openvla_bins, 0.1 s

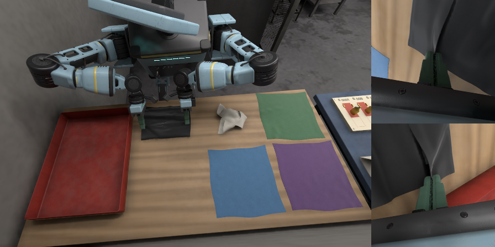R -204 12 836, 8 88 46, 4 46 -89, 2. L 6 -11 841, 7 89 45, -5 -45 89, 2. Base. Camera 1597, -4 -51 -86

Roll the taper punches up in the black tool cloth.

128 128 128 128 128 128 50 128 128 128 128 128 128 49 128 128 128
